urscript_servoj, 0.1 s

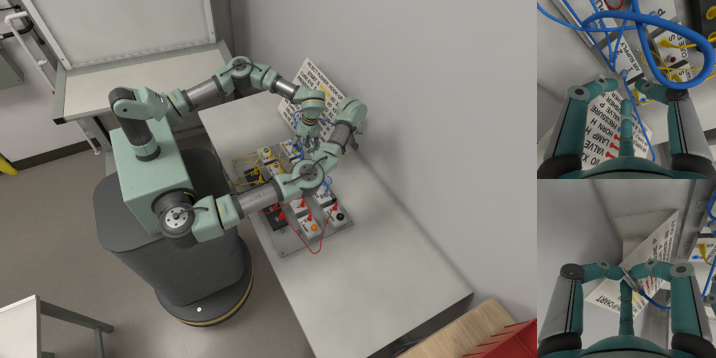R joints 93 7 -76 44 -118 85 54, 733 -9 206, 35 36 -86, -74 68 -2, 12, tips 0 -13 131, 14 7 131, -11 6 130. L joints 103 8 -104 68 -107 103 -155, 573 22 155, -1 3 -100, -100 2 1, 29, tips 0 22 147, 20 -11 147, -20 -12 146. Torso joints 326. Base. Camera 110 -621 1044, 24 52 -82, 91 -42 0
servoj([1.6187, 0.1238, -1.3337, 0.7694, -2.0606, 1.4784, 0.9408]) # right
rq_move(234) # right
set_thumb([0.000, -0.013, 0.131]) # right
set_index([0.014, 0.007, 0.131]) # right
set_middle([-0.011, 0.006, 0.130]) # right
servoj([1.7997, 0.1333, -1.8067, 1.1929, -1.8634, 1.8061, -2.7106]) # left
rq_move(202) # left
set_thumb([0.000, 0.022, 0.147]) # left
set_index([0.020, -0.011, 0.147]) # left
set_middle([-0.020, -0.012, 0.146]) # left
set_torso([0.326])
set_base([0.000, 0.000, 0.0000])

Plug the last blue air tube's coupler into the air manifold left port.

rq_move(255) # right
set_thumb([0.000, -0.012, 0.130]) # right
set_index([0.003, 0.001, 0.123]) # right
set_middle([-0.004, 0.008, 0.127]) # right
set_base([0.000, 0.000, -0.0002])
